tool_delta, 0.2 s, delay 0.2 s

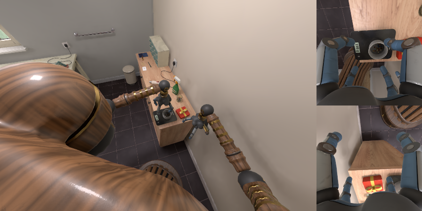R 325 881 373, 0 100 0, -85 0 52, 195, tips 0 -110 179, 109 0 179, 0 109 179, -109 0 179. L 42 820 540, 0 100 0, 53 0 85, 120, tips 0 70 179, 69 0 178, 0 -70 179, -69 0 178. Camera 968, 0 82 57, 100 0 0

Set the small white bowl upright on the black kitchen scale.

R500500500500500500500 L562480451501500500501t500499500i500500500m500501500r500500500
